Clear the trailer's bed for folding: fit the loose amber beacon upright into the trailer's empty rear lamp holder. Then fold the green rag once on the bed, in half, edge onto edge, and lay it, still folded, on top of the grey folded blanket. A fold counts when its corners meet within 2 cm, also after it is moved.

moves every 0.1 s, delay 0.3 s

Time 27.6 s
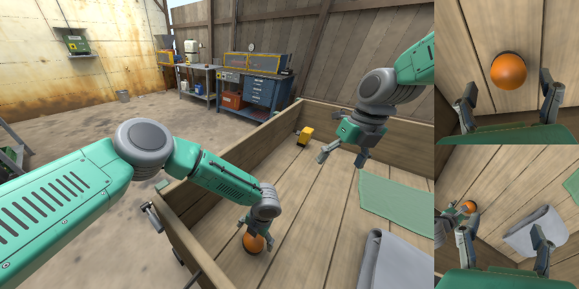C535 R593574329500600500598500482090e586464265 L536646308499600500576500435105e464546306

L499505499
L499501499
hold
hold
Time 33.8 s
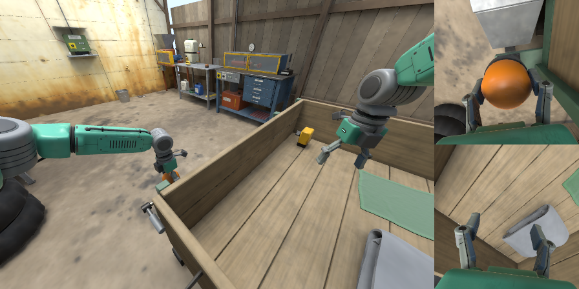C535 R594574329500600500598500482090e587463265 L451630359500600500576500435076e393542304

L500500500e504503502
hold
hold
hold
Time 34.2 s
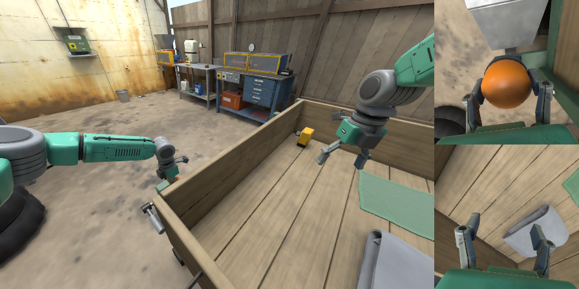C535 R594575329500600500598500482090e587463265 L451637359500600500576500435076e395547305

hold
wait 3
L496505493
L491514487
L486524482
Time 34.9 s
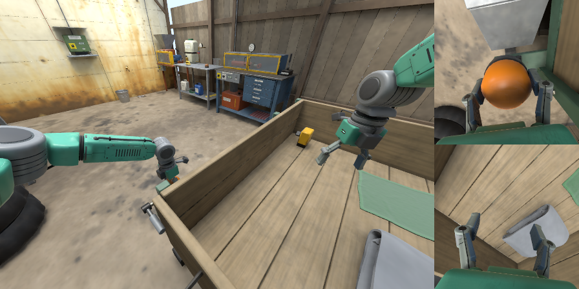C535 R594575329500600500598500482090e587464265 L451638359500600500576500435076e395547305

L484528480e489516494
L486532482e490519493
L489534486e497521496
L494533492
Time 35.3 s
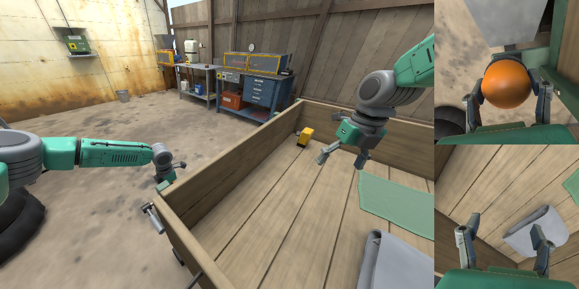C535 R594575329500600500598500482090e587464265 L448644354500600500576500435076e392549304

L498530497
L500523498
L500516499
L500511499
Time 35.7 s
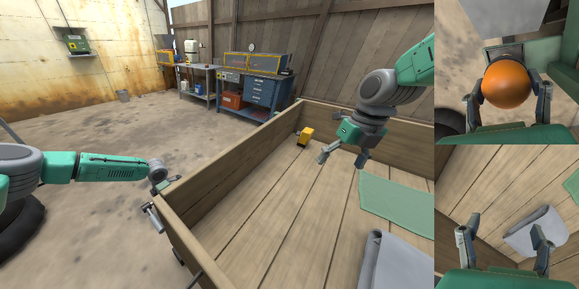C535 R594574329500600500598500482090e587464265 L443658349500600500576500435076e390557302

L501509499
L500507499
L500507499e504510499
L500507499e504511499
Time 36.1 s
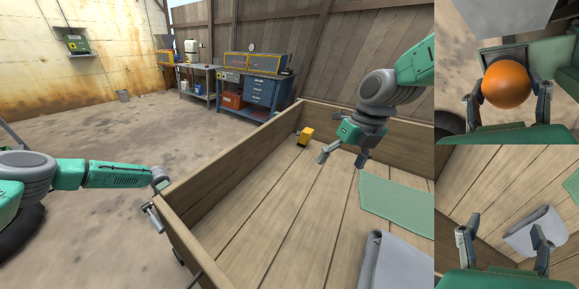C535 R594574329500600500598500482090e587464265 L443667349500600500576500435076e393562302

L500506499
L500502500
hold
hold
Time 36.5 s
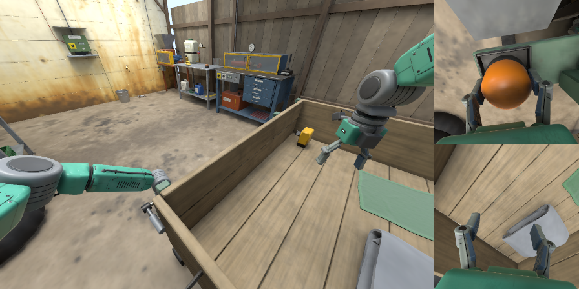C535 R594575329500600500598500482090e587464265 L443672348500600500576500435076e395565302

L500498499
hold
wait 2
L500499500500500500520
hold
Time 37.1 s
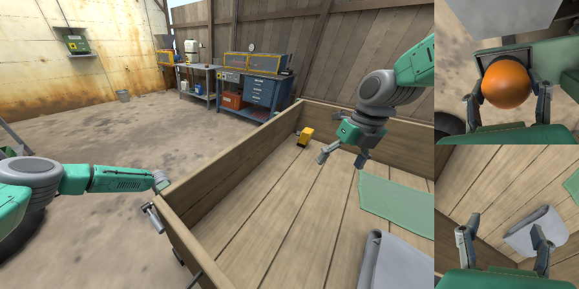C535 R594575329500600500598500482090e587464265 L443672349500600500576500435076e395565302

hold
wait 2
L500498499
R501499499 L500497499
R509502498501501500500 L500489499
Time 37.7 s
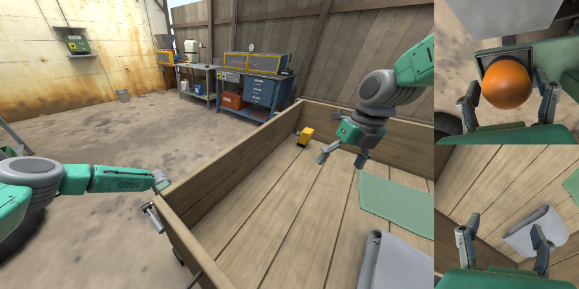C535 R594575329500600500598500482090e587464265 L443672349500600500576500435096e395566302

R520506497502502499500 L500479499
R532510496503504499500 L501465499500501500500
R540514496503505499500 L500455499500502500500e487476499
R546516495504505498500 L500448499500506500500e486473498
R549517495504505498500 L500445499499512500500e487471497
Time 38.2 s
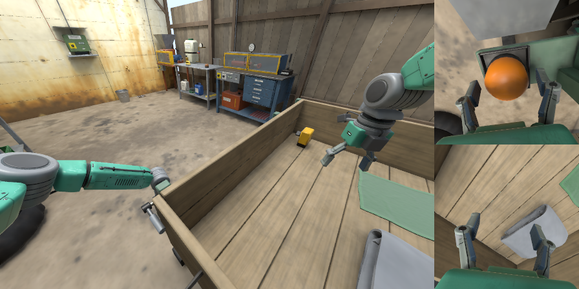C535 R600577328501600502598500480090e589464265 L443667349500600500576500435097e393563302

R550517495505506498500 L500443499499516500500e489472497
R551518495505506497500 L500443500500518501500e490471496
R551517495505506497500 L501444499500519500500e491472495
R551516495505506498500 L500443499499520500500e493473495
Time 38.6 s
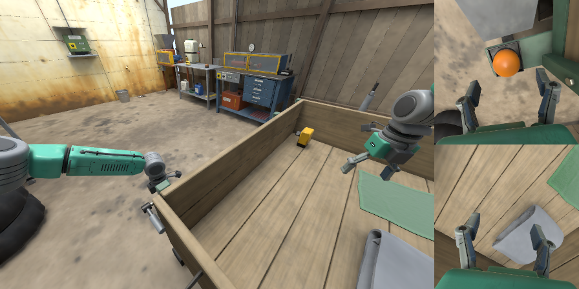C535 R619584327503600507596499472090e599468267 L443645349500600500567500426097e387550301

R550517495504506498500 L500443499499519500500e496475496
R550517495504506497500 L500444500500519500500e496476495
R550517495504506497500 L500444500500519500500e496476494
R550517495505506497500 L500444499499519500460e499476495
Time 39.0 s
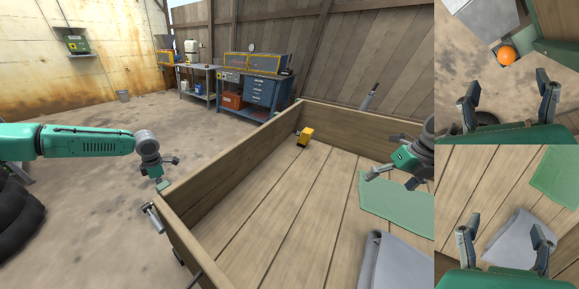C535 R641593325506599513593499464090e612473267 L443621349500600500544500410097e382538298

R550517495505506498500 L505445498499518501460e504478498
R549517495505506498500 L512447498500517501460e509480501
R550517495505506497500 L526455497500513500500e518482507
R549518495504506497500 L538467495499508500460e527485512
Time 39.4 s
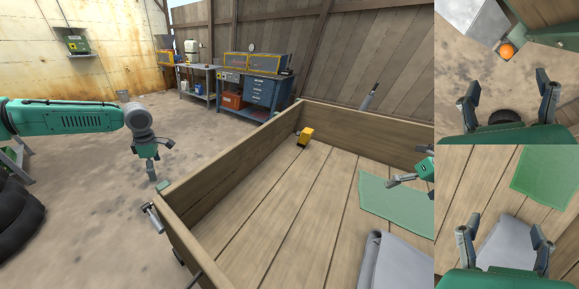C535 R663601323511598518590498456090e625482266 L443597349500600500517500401096e379526295

R547521497504505498500 L541479494499504500471e530489514
R545525498504505498500 L538487495e529493513
R540530500504505498500 L529492496e523496510
R534536503503504498500 L520495496e517499507
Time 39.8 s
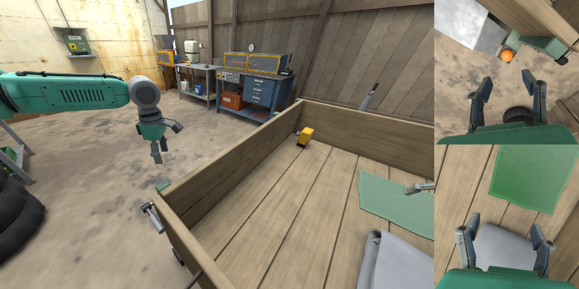C535 R684609322515596523585499448090e638493264 L456580347500600500500500400056e386518297

R527540505503503498500 L510497498
R521544507
R515546508502501499500 L499499499
R509547509
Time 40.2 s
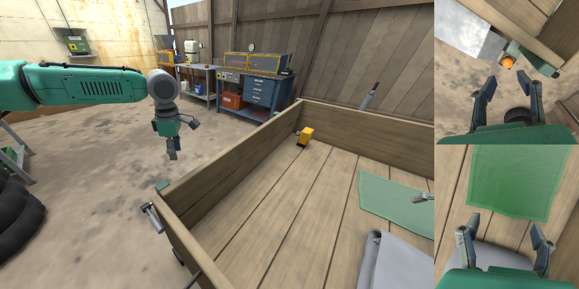C535 R701625322518595526582500443090e648510263 L467577346500600500500500400040e394515301

R506542509
R503536508
R501527505
R499518504
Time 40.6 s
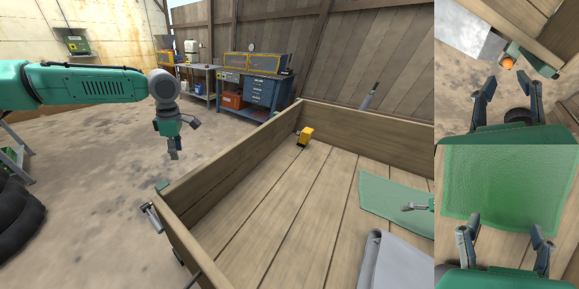C535 R707645326520594527581500441090e651533267 L467577346500600500500500400040e395515301

R498509502
hold
hold
hold
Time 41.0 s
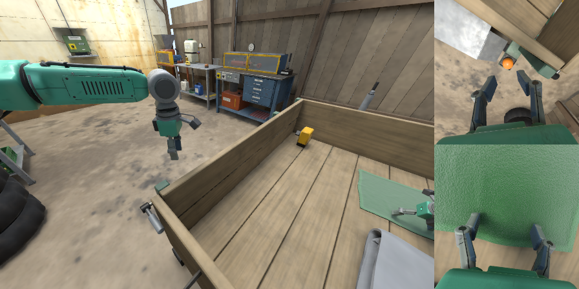C535 R709657328520594527581500441090e650548269 L467577346500600500500500400040e395515301

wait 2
R498497500
R498496500 L498499499
hold
L498499499
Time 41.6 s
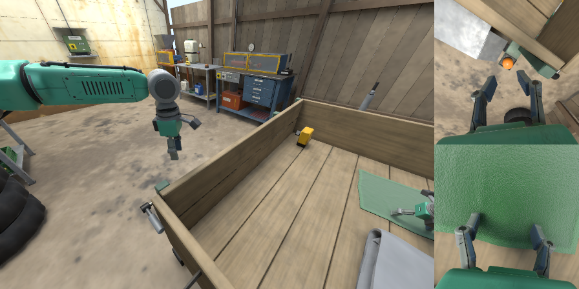C535 R709657328520594528581500441090e650550270 L467577346500600499500499400040e395515301

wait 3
R499499499
hold
R498500499
R498499499
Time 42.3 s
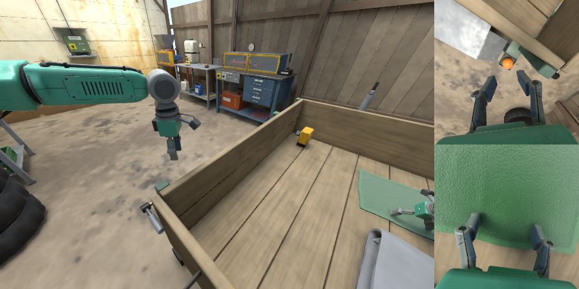C535 R709657328520594528581500441090e650549270 L467577346500600499500499400040e395515301

hold
R499498499
R499499499
R498499499
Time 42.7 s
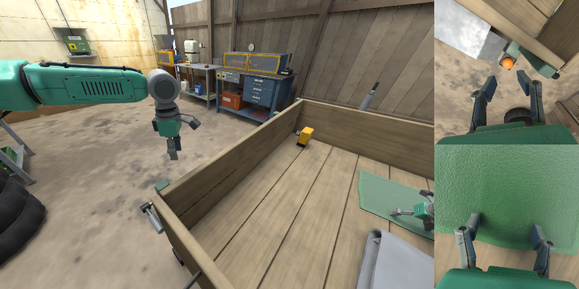C535 R709658328520594528581500441090e650550270 L467577346500600499500499400040e395515301

R498499499
R499499499
R499499499
hold
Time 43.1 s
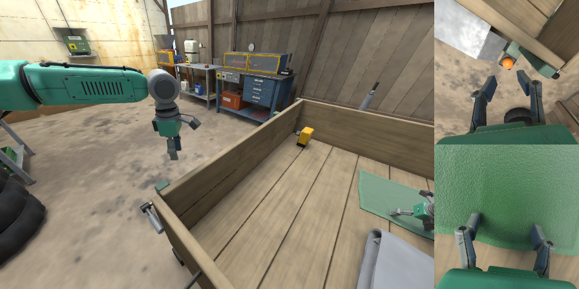C535 R709658328520594528581500441090e650551270 L467577346500600500500500400040e395515301

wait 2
R499500499
hold
R498500498
hold
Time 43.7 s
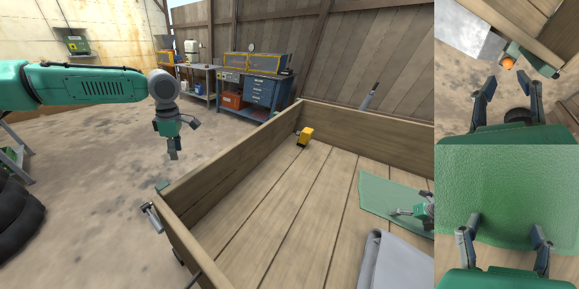C535 R709658328520594528581500441090e650552270 L467577346500600500500500400040e395515301

hold
R499501498
hold
hold
hold
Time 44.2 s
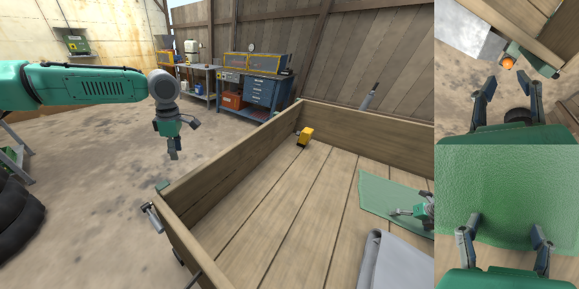C535 R709659328520594528581500441090e650552270 L467577346500600500500500400040e395515301

hold
Re500506497
Re502507494
Re503508493
Re504509492
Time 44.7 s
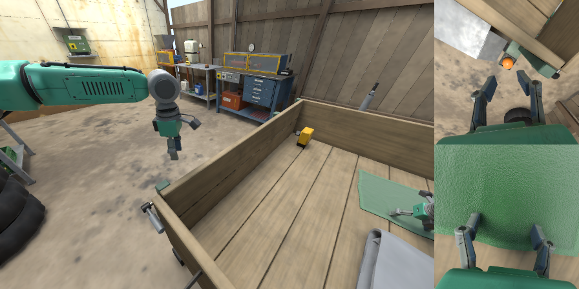C535 R709659329520594528581500441090e650552270 L467577346500600500500500400040e395516301

Re504509491
Re504510491
R498501498e503509491
Re503510493
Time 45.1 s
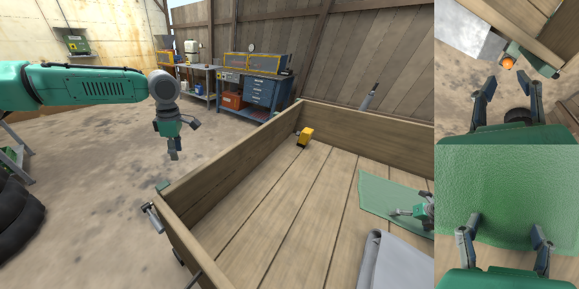C535 R709659329520594528581500441090e652553267 L468578346500600499500499400040e395516301

Re503511492
Re502511492
Re501510493
Re501510494
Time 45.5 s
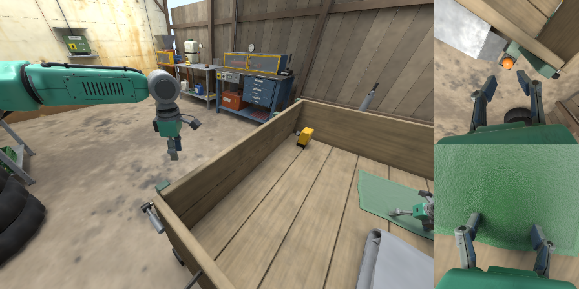C535 R709659329520594528581500441090e654555263 L468578346500600500500500400040e395516302

Re501511494
Re501513494
Re500512494
Re500512496
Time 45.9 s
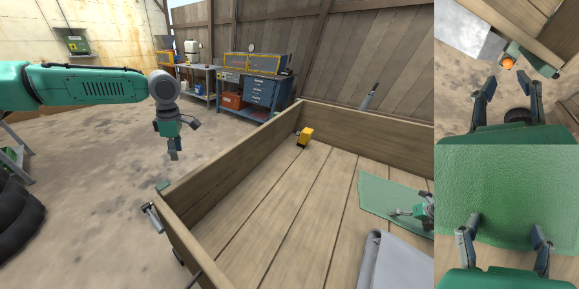C535 R709659329520594528581500441090e655558259 L467578346500600499500499400040e395516302

Re499511496
R496501501500502500500
R491500504500504500500
R485501509500506500500
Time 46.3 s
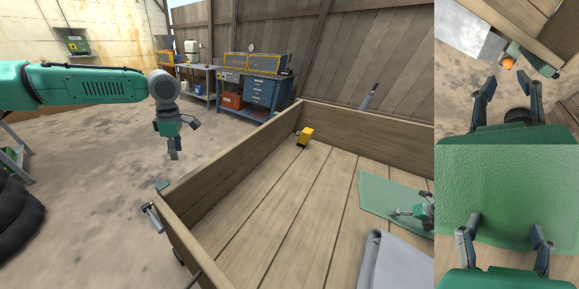C535 R709659329520594528581500441090e656561256 L467578346500600500500500400040e395516301

R481501512500508500500
R476501516499511501500
R473501519499513501500
R469501522499515501500
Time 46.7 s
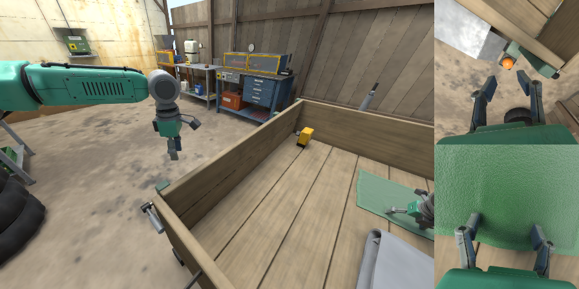C535 R706659331522594526577500436090e656561256 L467578346500600500500500400040e395516302

R467501523499517501500
R465501524499517501500e483507527
R464501525499517501500
R462501525500517501500
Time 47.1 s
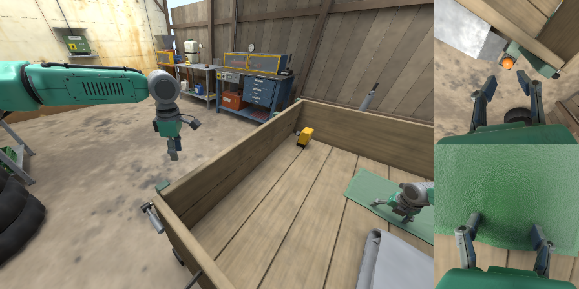C535 R695659340525595520563500422090e653560263 L467578346500600500500500400040e395516302

R459501526500517501500
R458501527499517501500
R457502527499517502500
R456502526500516502500
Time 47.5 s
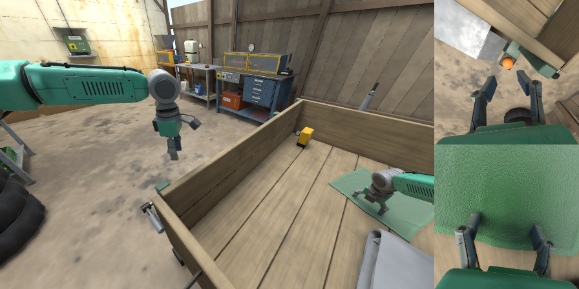C535 R680659350528595513541500409090e646561273 L467577346500600500500500400040e395516301

R454501525500515502500
R453502524500514502500e460517526
R453502522500512502500e459518523
R453501519500510502500e459516521
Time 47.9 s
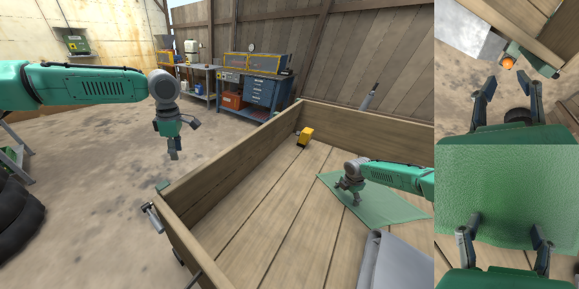C535 R663659362528596505518500402090e634563286 L468577346500600500500500400040e395515301

R451502517500508502500
R450502513500506502500
R448502510500504502500
R448502505500502503500
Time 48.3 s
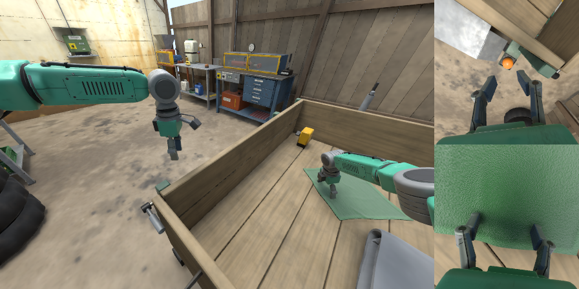C535 R644659372525597500501500400090e619568295 L468577346500600500500500400040e396515301

R447502499500499503500
R448502492500496503500e503493500
R449502486500493503500e508493498
R452502480500491504500e511492497
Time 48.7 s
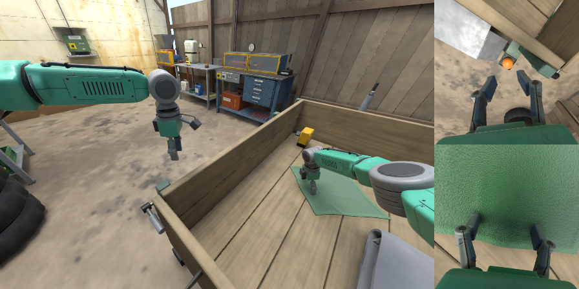C535 R623659376522597499496500400090e609568301 L468578346500600500500500400040e396515301

R454502475500490504500e511490497
R456502470499488503500e509492498
R459502467499487503500e509494497
R461502465499487502500e508495496
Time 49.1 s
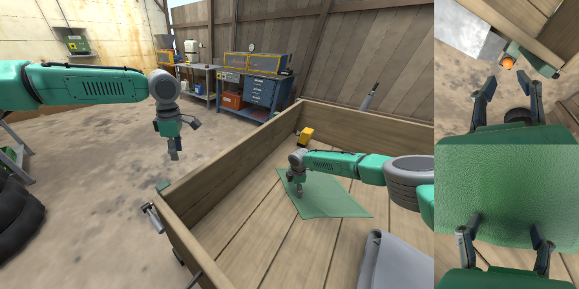C535 R603659371518598501507500400090e614563300 L468578346500600499500499400040e396515301

R463502463499487502500
R464502461499487501500
R466502460500488501500
R467502460500488501500e500500500
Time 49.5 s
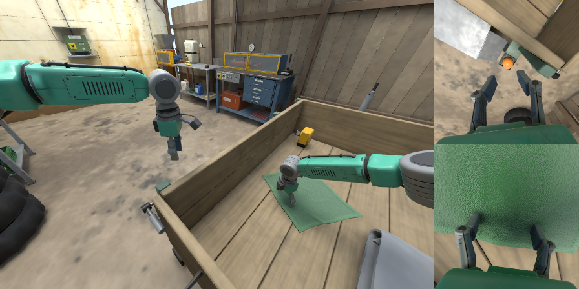C535 R586659357515599504526500403090e619558298 L468577346500600499500499400040e396515301

R468502459499488500500e499503500
R468502458499489500500
R468502458500489500500
R469502458500489500500
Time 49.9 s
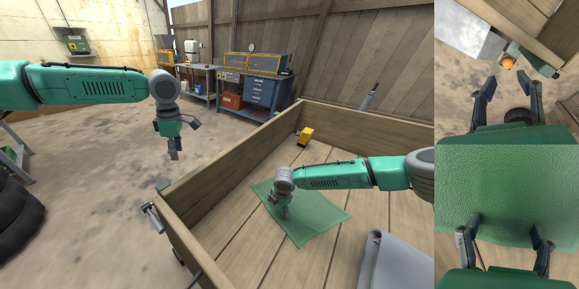C535 R572659342513599506543500410090e620555298 L468578346500600499500499400040e396515301

R469502458499490500500e488508505
R469502457499491500500e489515503
R470502457500492501500e488515503
R471502459500492501500e484513505
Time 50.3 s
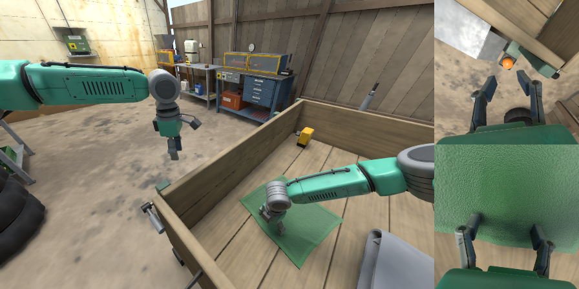C535 R558659325512599508557500418090e617555300 L468577346500600500500500400040e396515301

R473502462499493500500e481512506
R476502466499494500500e481513505
R480502471500495500500
R485502477500496500500
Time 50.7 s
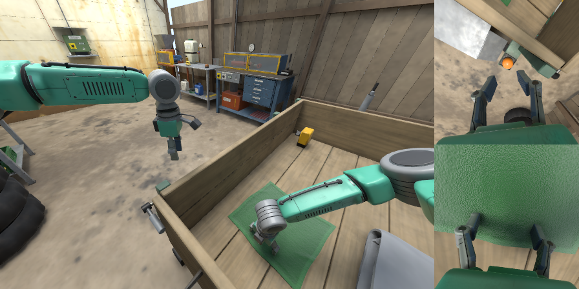C535 R546659308511599509566500425090e612559302 L468578346500600500500500400040e396515301

R488502482500497500500
R493502488
hold
hold
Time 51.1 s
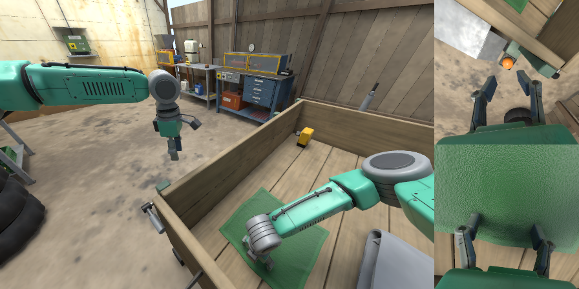C535 R538659298510599510571500430090e606563304 L468578346500600499500499400040e396516301

hold
R500491498
R500479499499498500490
R500472501499494500490
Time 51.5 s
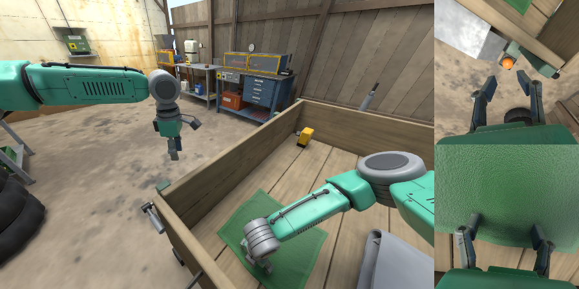C535 R537659296510599510572500430090e604564304 L468578346500600500500500400040e396516301

R500471503499489500460e508478502
R500476504499485500460
R500482505498483500460
R500485506498483500467
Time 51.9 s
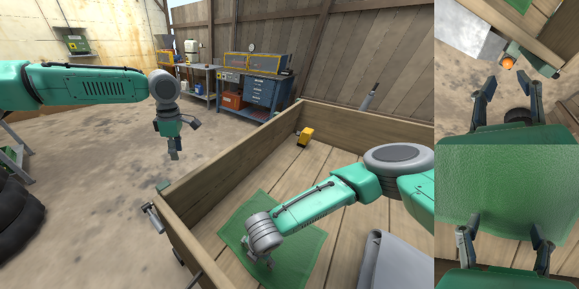C535 R537651296509599510576499435090e605558305 L468578346500600499500499400040e396515301

R500486505498483500500
R500486505498482500500
R499486505499482500500e504485500
R499486505499482500500e503489499
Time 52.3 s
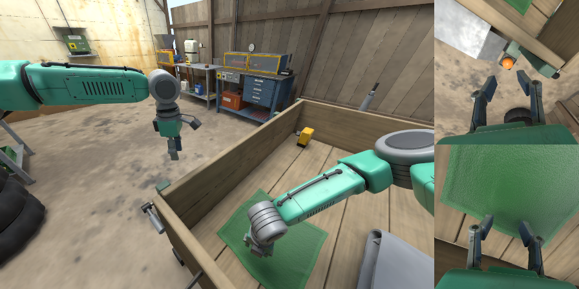C535 R537643299507599509589498455050e606550305 L468578346500600499500499400040e396515301

R499486505498482500500
R500486505498483500500
R500486505498483500500
R499486505498482500500
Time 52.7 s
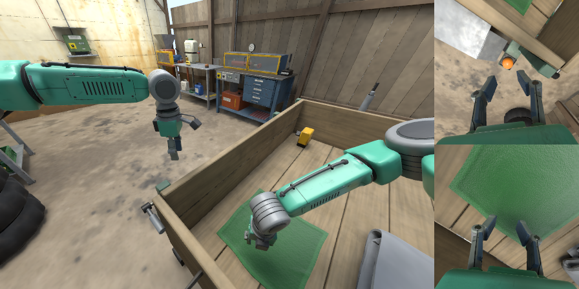C535 R536638301504600508598497481040e607544305 L468578346500600500500500400040e396516301

R499485505498482500500
R500486505498482500500
R500486505499483501500e504490497
R499486505499483501500e505493497
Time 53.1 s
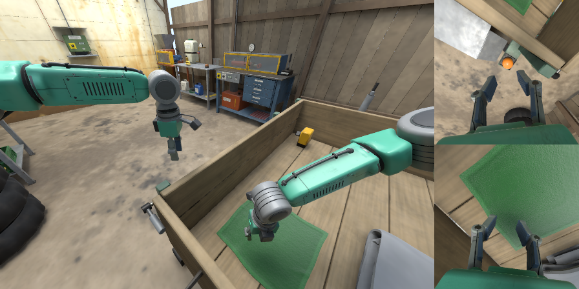C535 R536633304502600506600497507040e608537305 L468578346500600499500499400040e396516301

R499486505498482500500e502493498
R500486505498482500500e501491498
R500485505498482500500e501491498
R500486505498483500500e501493498
